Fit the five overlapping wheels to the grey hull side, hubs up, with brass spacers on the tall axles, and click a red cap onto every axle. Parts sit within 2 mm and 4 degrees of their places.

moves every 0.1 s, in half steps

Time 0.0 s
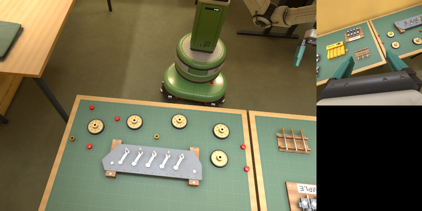C558 R641659389479565427403498525094e632678488

hold
B502497500
B507489500
B514478500
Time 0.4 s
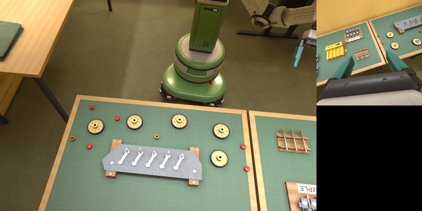C558 R638659388479565427403498526094e629678487

B520467500
B525459500
B529454500
B532450501
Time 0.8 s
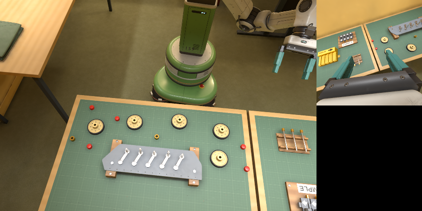C558 R617659380479565427403498526094e610678480

B532449501
B531450500
B529453500
B525459500
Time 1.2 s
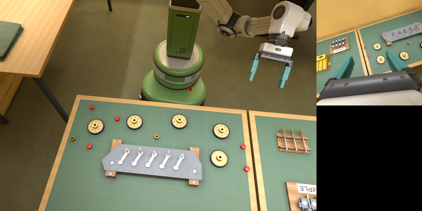C558 R593659371480565427403498525094e586678471

B520468500
B514478500
B507489500
hold
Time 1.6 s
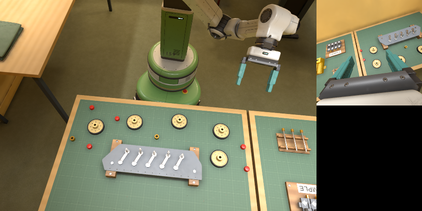C558 R584659367480565427403498525094e574678466

hold
hold
hold
Re495504494
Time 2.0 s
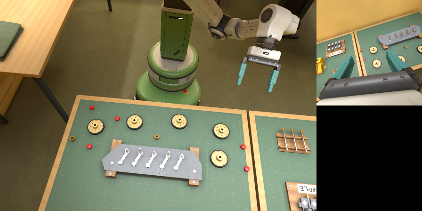C558 R585659367480565427403498525094e575677466

Re487510484
Re485514479
R495502498500500500460e482516478
R478512496502498499460
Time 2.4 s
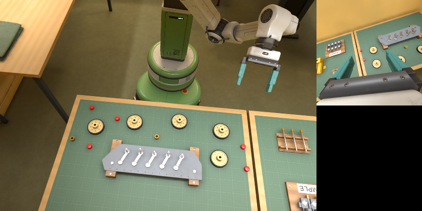C558 R584660367480565427403498525094e572680462

R455526491504498498460
R432542485504496498500
R419550480504496500460
R413554478506496499463
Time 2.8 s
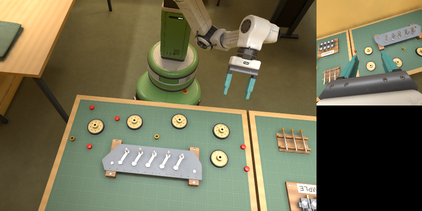C558 R569669364482568429403498522062e561688460

R411554479505496497500e426538490
R411556479505496497500e418536492
R414556480506496499500e407534488
R414556480506496499500e393532486
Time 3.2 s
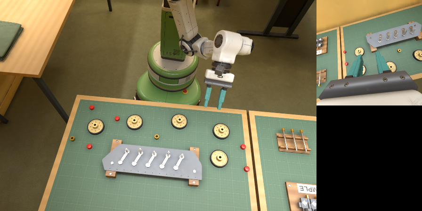C558 R550682359485571431402499519039e542696458

R414556480506496499500e371530484
R414556480504496498500e341520477
R413556478504496498500e324506478
R414558480506496499500e338490489
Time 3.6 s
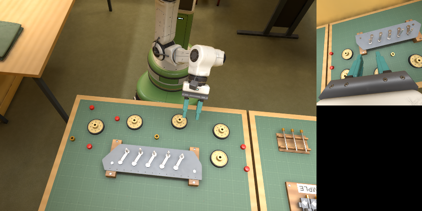C558 R531694354488573433401499516039e509700453

R415560482508496498500
R418562483505496497500
R418564483505494497500
R420564482506494499500
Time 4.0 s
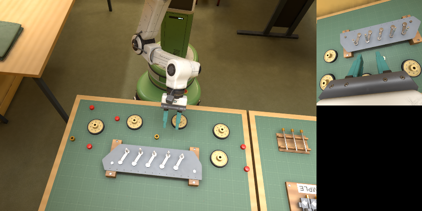C558 R513708350491576436401500513039e485695456

R427564483506496499500
R442562487504496498500
R460554491504498498500
R480538496
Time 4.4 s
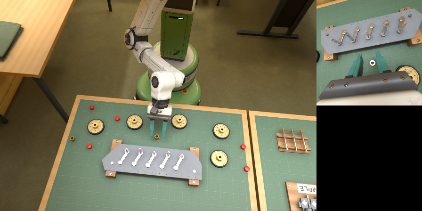C558 R502720348493579438401500511039e476692460

R495524498
R500514500
R500508500
hold
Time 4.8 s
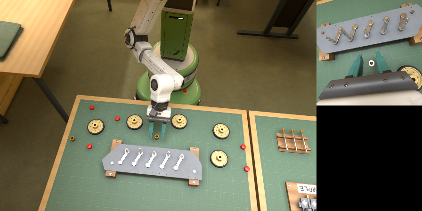C558 R502723347493579439401500511039e476692461

hold
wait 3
R499520507
R497540513
R496540511
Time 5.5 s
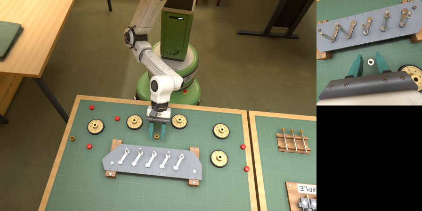C558 R501728349493578438401500511039e475692463

R500528504
R503514501500498500500
R500504500
R500500500
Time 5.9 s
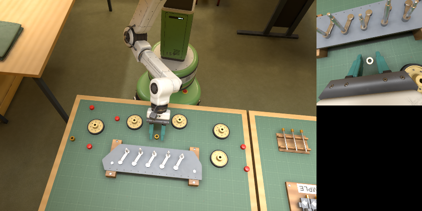C558 R501732349494578438401500510039e475692464

hold
R500500500500500500461
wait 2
R500498500
hold
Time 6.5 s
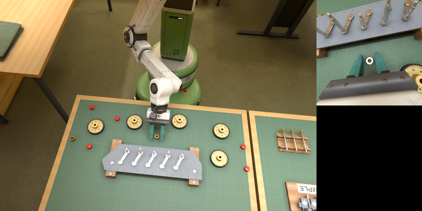C558 R501732349494578438401500510029e475692464

hold
hold
hold
R500496500
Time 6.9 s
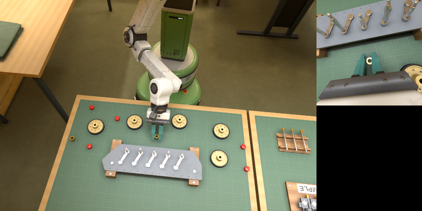C558 R501732349494579438401500510019e475692464

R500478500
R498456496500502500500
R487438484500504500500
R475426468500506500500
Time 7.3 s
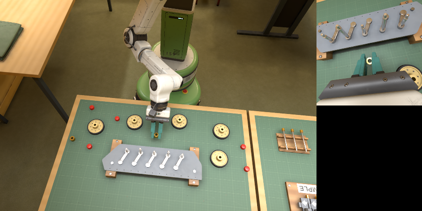C558 R500723348493578438401500512019e475692461

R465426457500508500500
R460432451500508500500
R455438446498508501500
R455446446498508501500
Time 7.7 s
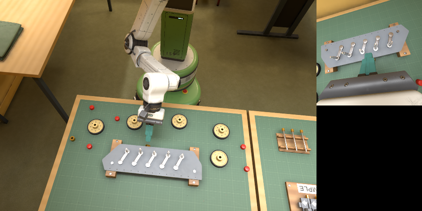C558 R492709337489579439401500517000e475691449

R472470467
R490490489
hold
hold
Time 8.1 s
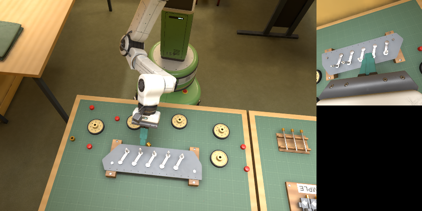C558 R488705333488579439402500519000e472688444

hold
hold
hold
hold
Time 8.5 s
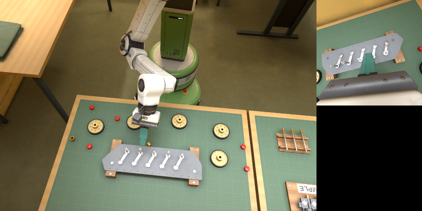C558 R488705333488578439402500519000e472689444

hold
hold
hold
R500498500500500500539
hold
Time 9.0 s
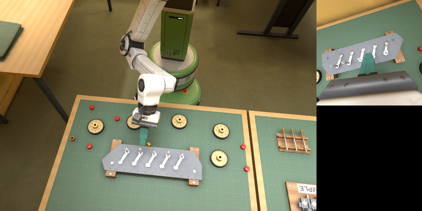C558 R488704333488578439402500519000e472689444

hold
R500500500
hold
hold
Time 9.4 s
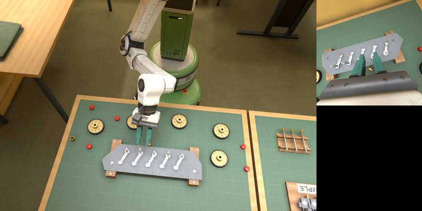C558 R488705333488578439402500519030e472689444

hold
hold
hold
hold
R499496503508512498487
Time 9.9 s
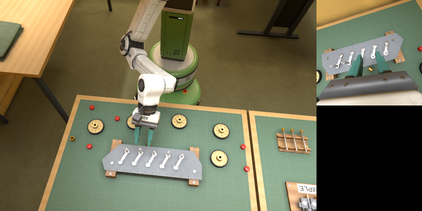C558 R488705333488579440402500520039e472689444

R496494506516526496500
R499494507518532496500
R497496508517532494500
R497498508518532491500
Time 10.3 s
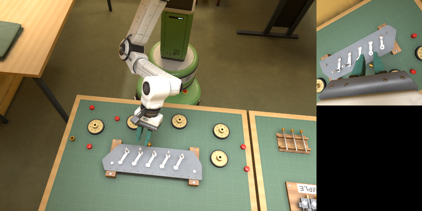C558 R488704335479587455409500542026e473686435

R498498510518532491500e511490459
R499498512518530491500e513492464
R499496512515530490500e511492468
R499496512514532488500e508492471
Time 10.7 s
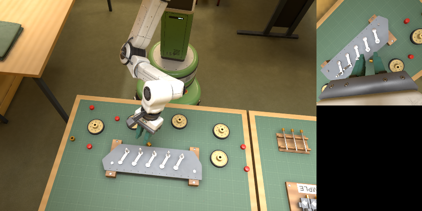C558 R487703337477593471422500562026e475684427

R500498513516532487500
R500500513513532487500e495484476
R501500511513532485500e470472479
R502500513513532485500e451462482
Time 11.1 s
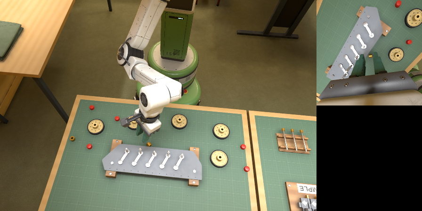C558 R488703339482597486439500579026e473681422

R500500513513532485500e451462487
R500500513510532484500e462470492
R502498513509530482500e473480496
R504500512509530482500e475482499
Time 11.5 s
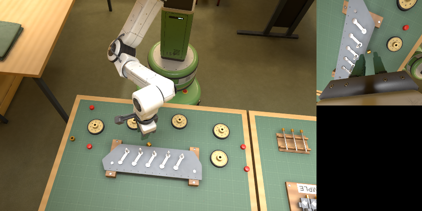C558 R488703342492600496459500591026e465674420

R504500512506532481500e475482504
R504498512506532481500e477486507
R504498512506532481500e479490511
R503498510504532480500e476488514
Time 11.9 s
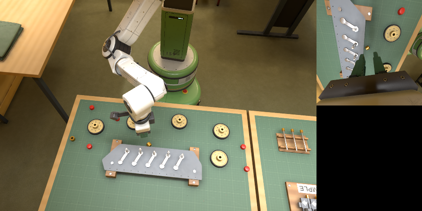C558 R489703345505600501482500598026e460671421

R503498510502532481500e472486521
R504500509502530481500e473490522
R504500509501530479500e477494525
R504496507499530480500e480498528
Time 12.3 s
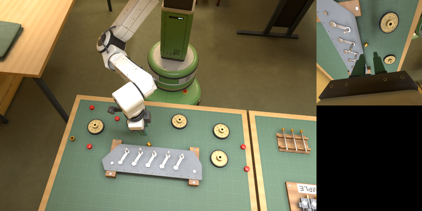C558 R489703347520598499506500600026e454669426

R504496507497530481500e482498531
R504500507497532481500e487504536
R503502505495532480500e499518538
R504508504495530480500
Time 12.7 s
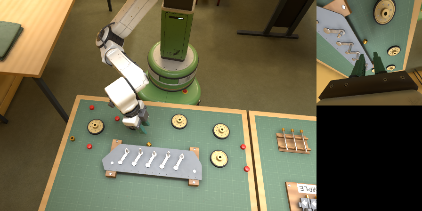C558 R490703348532594490529500596026e452670433

R504516503494530483500
R501524502494532483500
R501528502491532482500
R500532500489532483500
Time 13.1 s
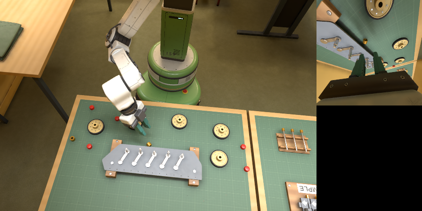C558 R490709348541588476551500586026e458679443

R502536499490532485500
R502540499490532485500e570552546
R500542500488532486500
R499540498487530487500
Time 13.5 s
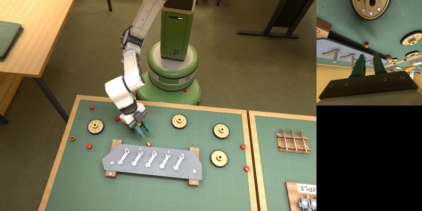C558 R491718348543580459570500571026e472690454

R500538496486528489500
R500548496489524492500
R498554496493516495500e576522513
R499536498496508497500e545512505
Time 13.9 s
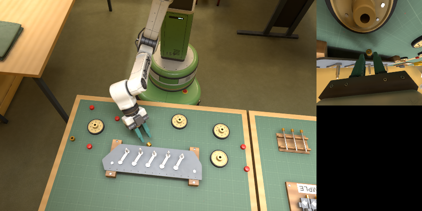C558 R490728347540574446580500560026e490697459

hold
hold
hold
hold
R501502497
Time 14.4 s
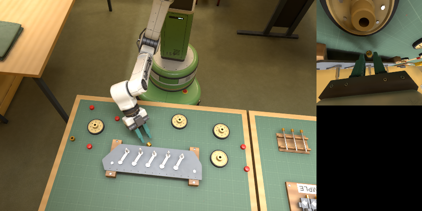C558 R491728347540574446580500560026e492698459

R504506496
R506508495
R505506493
R504506494
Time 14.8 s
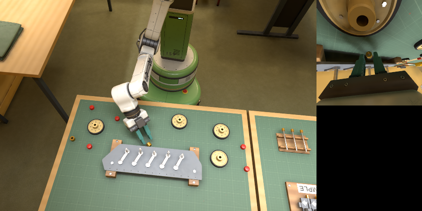C558 R492730346540574446580500560026e492698459

R504508494
R505508493
R505506493
R505504493
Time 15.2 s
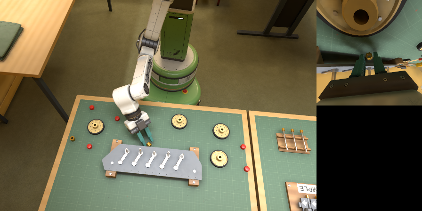C558 R493731344540574446580500560026e491697458

R507504492
R507504492
hold
hold
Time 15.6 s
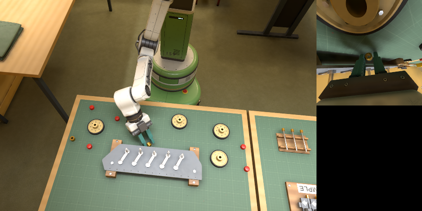C558 R494732343540574446580500560026e490697457

hold
R500498500500500500474
hold
R500500500
hold
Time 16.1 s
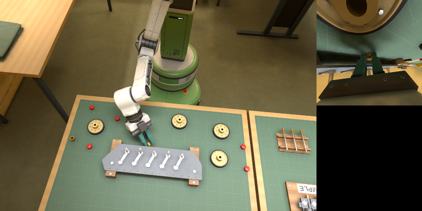C558 R494732343540574446580500560020e490697457

hold
hold
R495496507
R485486519
